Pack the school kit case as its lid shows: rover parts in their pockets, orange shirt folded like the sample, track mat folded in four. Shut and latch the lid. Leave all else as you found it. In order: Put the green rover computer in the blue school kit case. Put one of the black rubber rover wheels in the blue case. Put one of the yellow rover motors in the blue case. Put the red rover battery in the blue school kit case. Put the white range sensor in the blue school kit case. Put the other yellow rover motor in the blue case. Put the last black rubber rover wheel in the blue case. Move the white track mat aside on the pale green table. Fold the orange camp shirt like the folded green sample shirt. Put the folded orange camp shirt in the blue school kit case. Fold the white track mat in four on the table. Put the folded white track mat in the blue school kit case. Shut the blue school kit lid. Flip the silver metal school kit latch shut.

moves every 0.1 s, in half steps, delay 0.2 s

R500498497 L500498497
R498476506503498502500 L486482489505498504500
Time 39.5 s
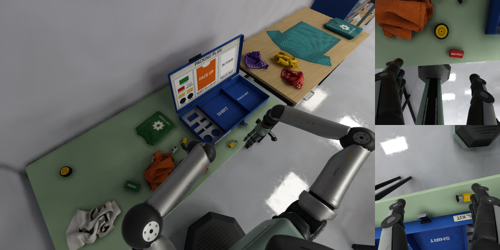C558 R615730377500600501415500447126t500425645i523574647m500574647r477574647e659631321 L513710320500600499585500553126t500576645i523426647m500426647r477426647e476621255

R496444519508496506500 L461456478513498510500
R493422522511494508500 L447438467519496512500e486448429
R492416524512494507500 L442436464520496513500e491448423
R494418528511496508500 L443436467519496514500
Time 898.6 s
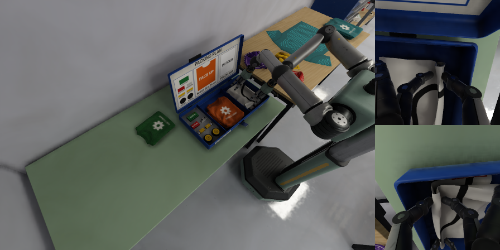C558 R649750478485598509424494435016t500482645i523602629m500515646r477602629e713637502 L619751514485598510576505565015t500517645i523401632m500485647r477400631e635657435

R500500497t500498500m500502500 Lt500502500m500498500
L499498494t500503500m500497500
R500498497m500502500
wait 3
R500496497 L501494496
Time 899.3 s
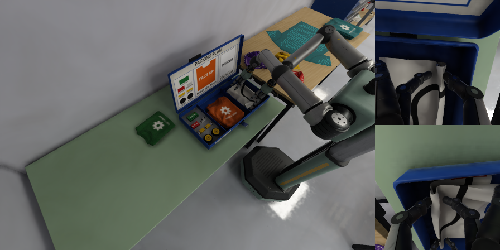C558 R649750478485598509424494435020t500481645i523602629m500518647r477602629e712638502 L618751514485598510576505565020t500520645i523401632m500482647r477400631e635656435

R501490498 L502488497
R503484500t500499500m500501500 L502484497
R503482500e502486497 L504484495
R503482500 L502484497t500501500
R501484498 L502482497
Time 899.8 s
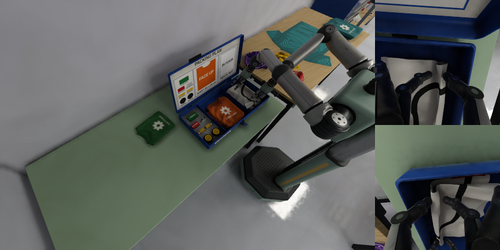C558 R649748478485598509424494435020t500480645i523602629m500518647r477602629e713635502 L619749514485598510576505565020t500520645i523401632m500482647r477400631e635655435

R501486498m500501500 L502484497m500499500
R502484501 L502484497
R501480498t500498500m500502500 L502480494t500501499m500498499
R499474492m500501500 L500474490
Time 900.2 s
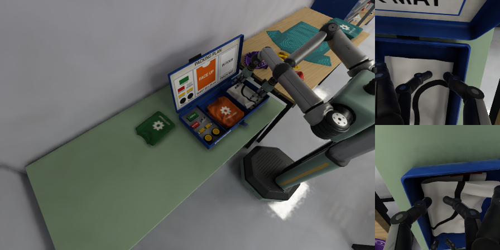C558 R649745478485598509424494435022t500480645i523602629m500519647r477602629e715633502 L619746514484598510576506565021t500521645i523401632m500482647r477400631e635653435

R495472486t500498500m500502500 L495470486t500502500m500498500
R492470487 L495470484m500498500
R492468487t500498500m500502500 L494468485t500503500m500498500
R496470489 L495470486t500502500m500498500
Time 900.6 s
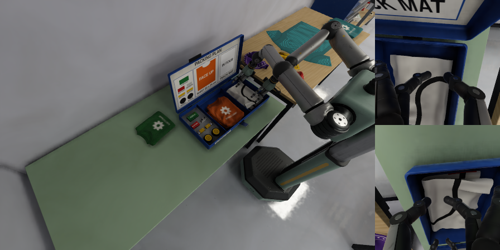C558 R649739477485598509424494435025t500478645i523602629m500521647r477602629e715630501 L618740513484598510576506565024t500522645i523401632m500480647r477400631e632648433

R496472489t500497500m500502500 L494470485t500503500m500498500
R494470488t500498500 L495470486t500502500
R494470488t500498500m500502500e495480486 L495468486t500502500m500498500
R494470488 L495468486
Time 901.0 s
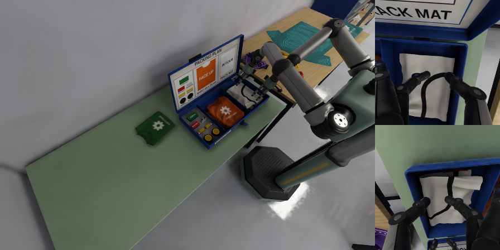C558 R647733475485598509424494435029t500476645i523602629m500523647r477602629e715626499 L617734510484598510576505565029t500524645i523401632m500478647r477400631e628643430

R496476489t500499500 L497476488
hold
L501498496
hold
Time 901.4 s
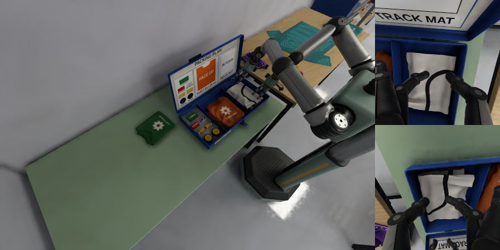C558 R646727473485598509424494435032t500474645i523602629m500524647r477602629e715623497 L616728508485598510576505565032t500526645i523401632m500476647r477400631e626639428

hold
hold
Rt500499500m500501500
Rt500492502i500496503m500508502r500496503
R501498498t500479505i500487510m500520504r500487510
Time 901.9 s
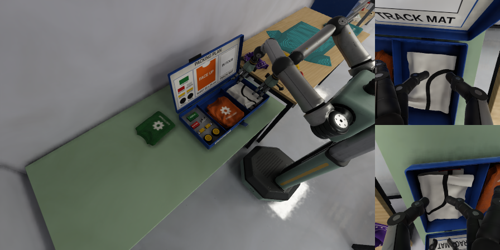C558 R646728473485598509424494435033t500474645i523602629m500524647r477602629e715623497 L616729508485598510576505565032t500526645i523401632m500476647r477400631e626639428

Rt500461503i500478514m500536502r500478514
Rt500461499i500477514m500537499r500477514
Rt500468495i500483508r500483508
Rt500483495m500516496r500491504
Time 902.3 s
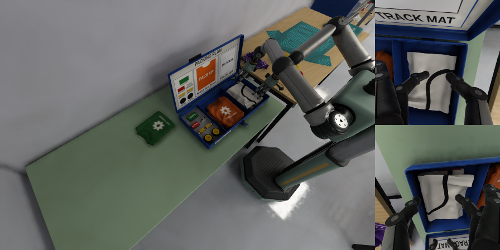C558 R646728473485598509424494435098t500442650i523583643m500558650r477583643e715623497 L616729508485598510576506565032t500526645i523401632m500476647r477400631e626639428

Rt500491497
hold
Rt500500499i500498500m500500499r500497500 L499498494
R497500498t500505499i500494500m500495499r500494500 L492490487
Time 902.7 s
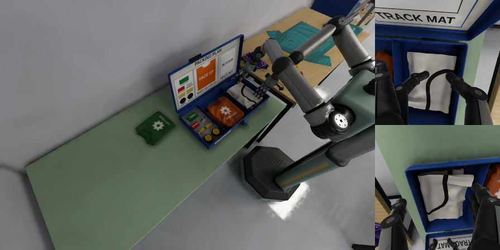C558 R646728473485598509424494435126t500425645i523573646m500573647r477574646e715623497 L616729508485598510576506565032t500526645i523401632m500476647r477400631e626639428

R492500497t500508500i500491500m500492500r500492500 L486480479
R490500497t500509500i500490500m500491500r500491500 L481478476501500498500
R490500497t500510500i500490500m500490500r500490500 L482478474503500500500
R490502497t500508500i500490500m500489500r500490500 L482478474
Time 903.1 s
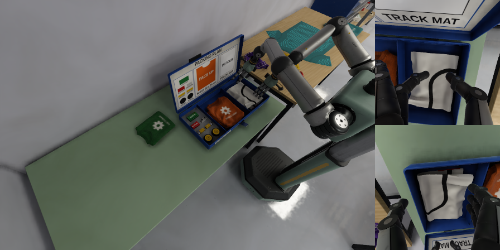C558 R645728473485598509424494435114t500433645i523564647m500565647r477565647e714623497 L613726505485598510576505565032t500526645i523401632m500476647r477400631e622636425

R490502497500500497500t500507500i500489500m500489500r500489500 L481478476
R491500498t500506499i500495500m500495500r500495500 L483478477
R490500497t500507499i500495500m500495500r500495500 L484478475502500501500
R490500497t500507499m500496500r500496500 L484478475
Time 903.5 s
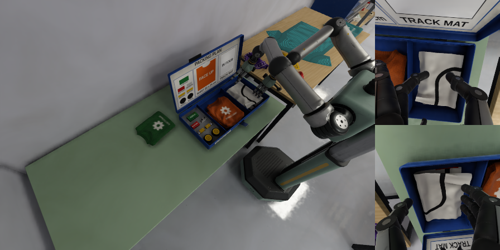C558 R642728473486599509424495435093t500442645i523552647m500553647r477553647e711624496 L609721500485598511576505565032t500526645i523401632m500476647r477400631e616632420

R491500498t500499500i500497500m500497500r500497500 L481478476501498498500
R491502498t500498500r500499500 L483478477501498498500
R491502498498498499500t500501500m500499500r500499500 L483478477
R491500498t500502500 L481480476502500501500
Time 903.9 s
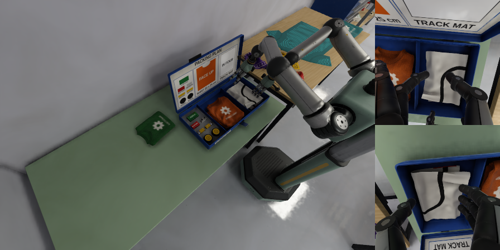C558 R640729473486599509424495435087t500445645i523549647m500550647r477550647e709625495 L604717495485598512575504566032t500526645i523401632m500476647r477400631e611629414

R491500498t500506500i500497500m500497500r500497500 L484480475e487482478
R490500497t500503500i500499500m500499500r500499500 L484478475e494474478
R490502497t500503500i500499500m500499500r500499500 L484478475502498501500e493478480
R490504497498500499500t500506500i500497500m500497500r500497500 L482480474
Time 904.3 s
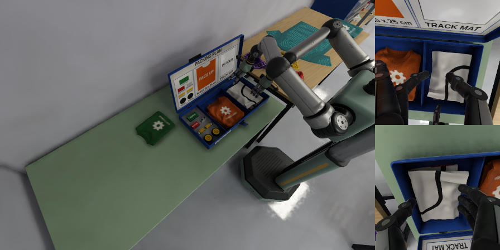C558 R637729472487599508424495435082t500448645i523548646m500548647r477548647e708625494 L600712491484598513575503566032t500526645i523401632m500476647r477400631e608624408

R487506498t500502500 L481484473503500500500
R486510499t500505500i500494500m500494500r500494500 L479486471504502501500
R486510499t500507500i500492500m500492500r500492500 L480486470503500502500
R487508498498500499500t500510500i500489500m500489500r500490500 L482484471503500502500
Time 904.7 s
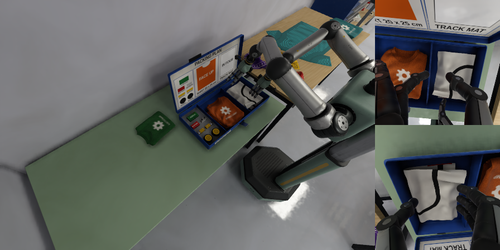C558 R634731472488599507424495435075t500452645i523545646m500545647r477545647e705627492 L595709485484597515575502566032t500526645i523401632m500476647r477400631e603621401

R487506498t500509500i500488500m500489500r500489500 L483484472503500502500
R487508498498500499500t500509500i500488500m500488500r500488500 L482484474503500502500
R487510498t500510500i500488500m500488500r500488500 L481486473
R486508499t500511500i500489500m500488500r500488500 L481484473503500502500
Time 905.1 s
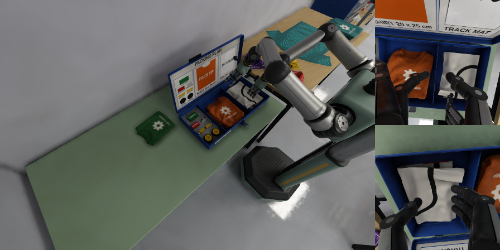C558 R631733472489599506424495435053t500462645i523531647m500532647r477532647e702629491 L591706479482597518575502566032t500526645i523401632m500476647r477400631e599620393

R486508499500500497500t500512500i500495500m500495500r500493500 L482484471
R487508498t500512500i500495500m500495500r500495500 L482484471503500502500
R488508499t500502500i500498500m500498500r500498500 L482486471503500502500
R488508499t500504498i500495499m500495499r500496499 L483486472504500501500
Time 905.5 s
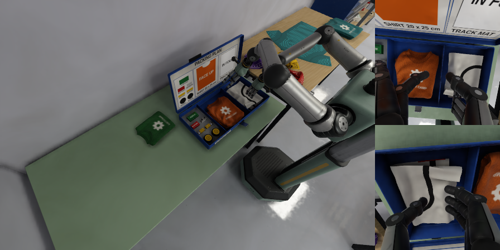C558 R627735472490599505424496435030t500474645i523522647m500522647r477522647e698632488 L586703473480596520575502566032t500526645i523401632m500476647r477400631e596618386

R487508498498500499500t500503500i500498500m500498500r500498500 L482484474
R486508499t500502500i500499500m500499500r500499500 L482484474503500502500
R487510500498500499500t500505499i500499500m500499500r500498500 L481484473
R488510499t500502500i500500501r500499500 L482486471503500502500
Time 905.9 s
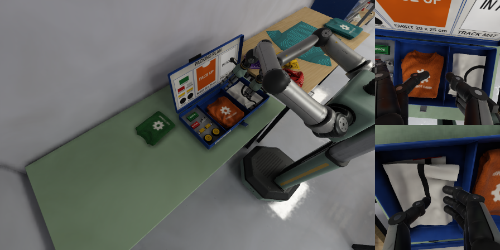C558 R623738472491600505424496435024t500478645i523519646m500519646r477519647e695634486 L581700467480595523575500566032t500526645i523401632m500476647r477400631e593618377

R487508498i500499500 L483486472
R487506498498500499500t500504499i500497499m500497499r500498499 L483484472503500502500
R487508500t500500501i500498499m500499500r500499500 L484484475
R493512500t500503500i500495500m500496500r500496500 L490492483
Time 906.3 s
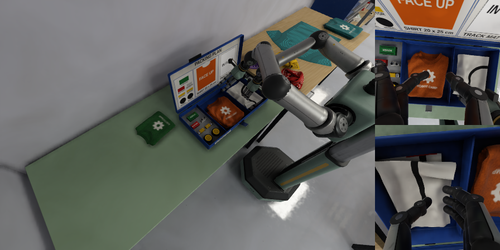C558 R620740471493600503424497435020t500480644i523518646m500518646r477518646e692637484 L576697461478594525575500566032t500526645i523401632m500476647r477400631e591618369

R498514499t500503501m500497501 L499496494
R500514503t500504500m500496500r500496500
R500514503t500504500i500496500m500496500r500496500
R500514500t500505500m500496500r500496500e492508491
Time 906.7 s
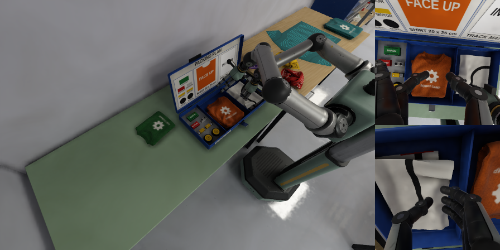C558 R618743472493600503424497435013t500483645i523513646m500514647r477514646e690639483 L574696459478594525575500566032t500526645i523401632m500476647r477400631e591618367

R500514497t500502499i500499500m500499500r500499500 Le503498502
R500514497t500505498i500497499m500497499r500498499
R498514499t500502500i500499500m500499500r500499500
R500516500t500502500m500499500
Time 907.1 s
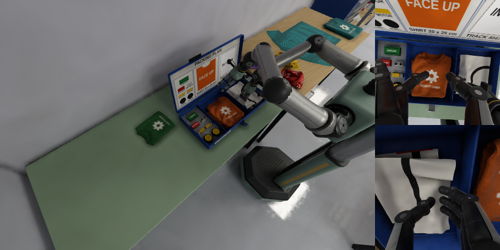C558 R618747471493600503424497435006t500487644i523511646m500511646r477511646e689641482 L574696459478594525575500566032t500526645i523401632m500476647r477400631e591617367

R500516500t500504499i500498500m500498500r500498500
R500514500t500499501i500500501m500500501r500500501
R500512500t500501500i500499500m500499500r500499500
R503508500t500498501i500501500m500501500r500500501
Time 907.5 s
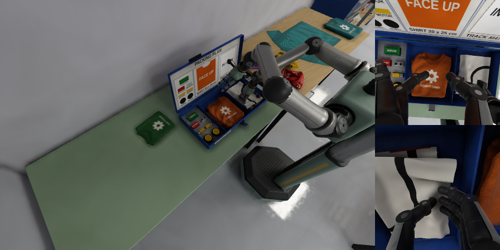C558 R617751472493600503424497435002t500490644i523509646m500509646r477510646e688644481 L574696459478594525575500566032t500526645i523401632m500476647r477400631e591617367

hold
hold
Rr500500499
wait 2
L504498501
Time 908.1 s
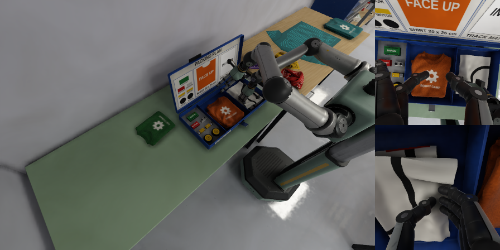C558 R617752472493600503424497435004t500489645i523510646m500510646r477510646e688645481 L574696459478594525575500566032t500526645i523401632m500476647r477400631e591617367

R504496501 L505498504
hold
R503498502
hold
hold
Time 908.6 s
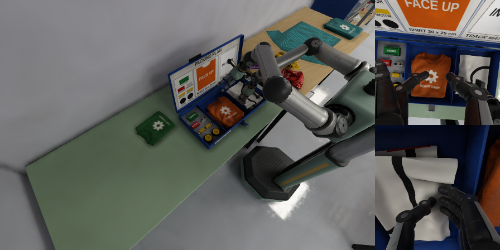C558 R617751472493600503424497435004t500489645i523510646m500510646r477510646e688644481 L575696460478594525575500566032t500526645i523401632m500476647r477400631e591617368

hold
R505498496
R508498493
R510498493
R510500493
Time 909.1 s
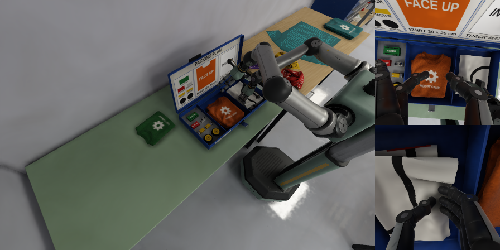C558 R617752471493600503424497435004t500489645i523510646m500510646r477510646e688644481 L575696460478594525575500566032t500526645i523401632m500476647r477400631e591617368

R510500490
R510500490
R509498492
R510498490
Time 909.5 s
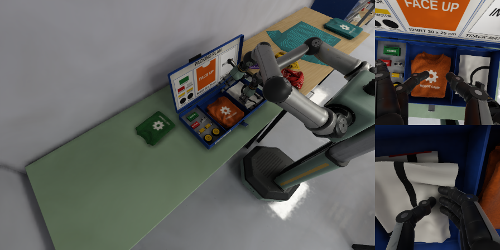C558 R619752470493600503424497435004t500489645i523510646m500510646r477510646e689644482 L575696460478594525575500566032t500526645i523401632m500476647r477400631e591617368

R510500490
R512500491
R512498491
R510498490
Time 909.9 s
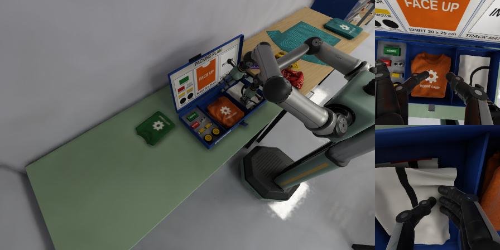C558 R620752468493600503424497435004t500489645i523510646m500510646r477510646e689644483 L575696460478594525575500566032t500526645i523401632m500476647r477400631e591617368

R509500492
R510500493500502500500
R512500491
R510500490
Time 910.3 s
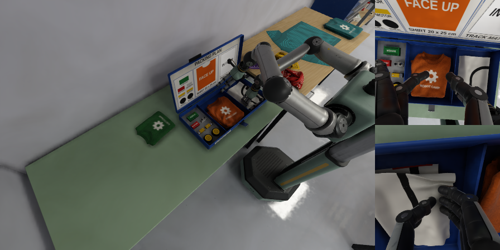C558 R622752466493600503424497435004t500489645i523510646m500510646r477510646e690644483 L575696460478594525575500566032t500526645i523401632m500476647r477400631e591617368

R510498490
R512498491
R510498493
R509498492
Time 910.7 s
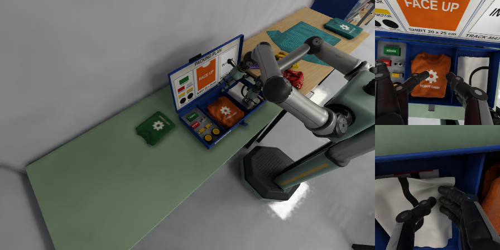C558 R624752464493600503424497436004t500489645i523510646m500510646r477510646e690644484 L575696460478594525575500566032t500526645i523401632m500476647r477400631e591617368

R510500490
R510500490
R512498491
R512498491e498494496
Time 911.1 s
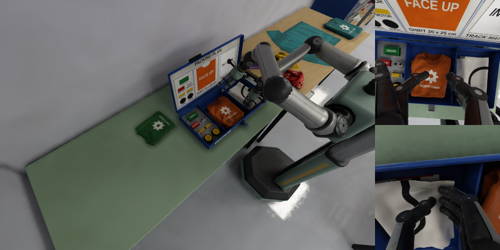C558 R625753462493600503424497436004t500489645i523510646m500510646r477510646e690644484 L575696460478594525575500566032t500526645i523401632m500476647r477400631e591617368

R512500491
R510500490
R509498492
R509498492
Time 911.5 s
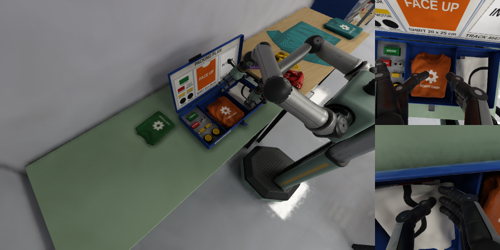C558 R627753460493600503424497436004t500489645i523510646m500510646r477510646e691643484 L575696460478594525575500566032t500526645i523401632m500476647r477400631e591617368

R509498492
hold
hold
hold
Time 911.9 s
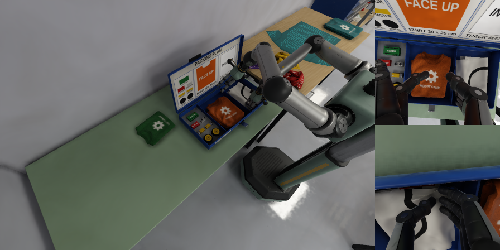C558 R628753458493600503424497436004t500489645i523510646m500510646r477510646e691643484 L575696460478594525575500566032t500526645i523401632m500476647r477400631e591617368

R503482502
R503466502502498501500
R502458504
R504458505502500501500
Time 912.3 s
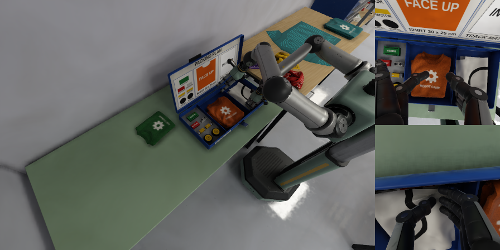C558 R628750459493600503424497436004t500489645i523510646m500510646r477510646e692640485 L575696460478594525575500566032t500526645i523401632m500476647r477400631e591617368

R502458504502500504500
R503460502503500502500
R505456504506500505500
R508452503510500507500
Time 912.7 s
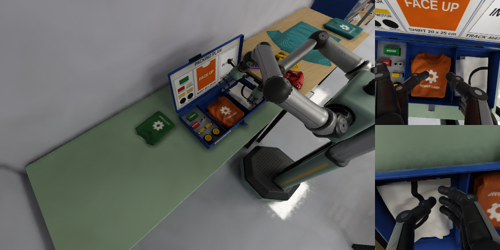C558 R629742459491599505424496435004t500489645i523510646m500510646r477510646e694635486 L575696460478594525575500566032t500526645i523401632m500476647r477400631e591617368

R510452503511500508500e512460494
R510452503511500508500
R509452502512500507500
R509452502514500508500
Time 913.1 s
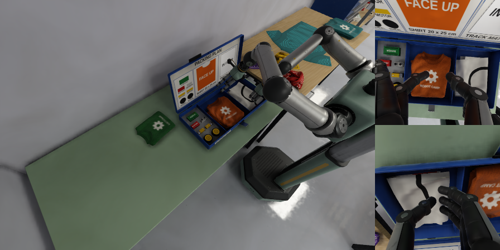C558 R630731460485598512424497435004t500489645i523510646m500510646r477510646e697626485 L575696460478594525575500566032t500526645i523401632m500476647r477400631e591617368

R509452502513498510500
R510452503511498508500
R510454503511500508500
R508454503511500508500
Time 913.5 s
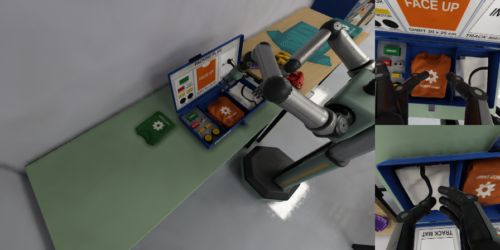C558 R631721461479595521425498434004t500489645i523510646m500510646r477510646e700619483 L575696460478594525575500566032t500526645i523401632m500476647r477400631e591617368

R508452503512500507500e510466483
R509456502512500507500e510466483
R507474500
R504490501
